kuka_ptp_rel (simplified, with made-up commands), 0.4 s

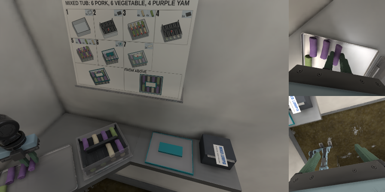R joints 10 113 9 134 105 -72 46, 329 -362 1023, 0 0 -100, 0 -100 0, 110. L joints 69 91 -73 103 85 -66 57, 348 550 843, -1 0 -100, 69 -72 -1, 20. Torso joints 453. Base. Head 14 35. Camera 172 21 1385, 80 20 -57, 24 -97 0

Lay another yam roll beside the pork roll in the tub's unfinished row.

R: PTP_REL {A1 -0.25, A2 0.15, A3 0.19, A4 -0.09, A5 0.07, A6 0.10, A7 0.00}
L: PTP_REL {A1 3.85, A2 -2.34, A3 6.51, A4 7.41, A5 -0.29, A6 -11.24, A7 9.05}
L: GRIP(15.5)
